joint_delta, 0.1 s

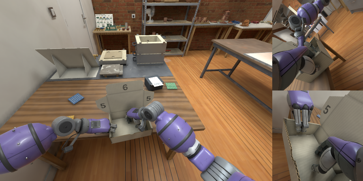R joints 49 17 -37 94 33 -65 -9, 503 -14 757, 1 0 -100, 69 72 1, 36, tips 15 22 124, 24 74 126, 6 74 125, -10 40 66. L joints 61 55 -64 104 -92 33 118, 453 120 778, 28 -15 -95, -11 98 -19, 3, tips 16 -51 122, 23 -69 125, 7 -69 124, -10 -43 56. Torso joints 424. Base. Head -4 42. Camera 172 -6 1313, 74 -6 -67, -8 -100 0

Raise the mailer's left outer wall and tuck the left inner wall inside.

R497499497491500505496501t502500500i501503501m500500500r500500500 L543485472518386553623497t504470481i499512497m499515493r500500501 B500500500
